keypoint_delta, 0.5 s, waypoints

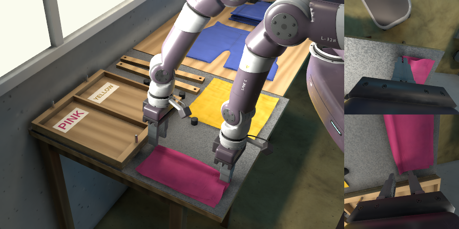R -22 794 871, -5 100 -6, -50 -8 -86, 36. L 167 826 754, -2 100 -3, -51 -4 -86, 3. Base. Camera 849, 2 63 77, 100 -2 0

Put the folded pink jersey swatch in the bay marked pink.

R504541494503501502497499495 L500500500502500504498500496 B500500500
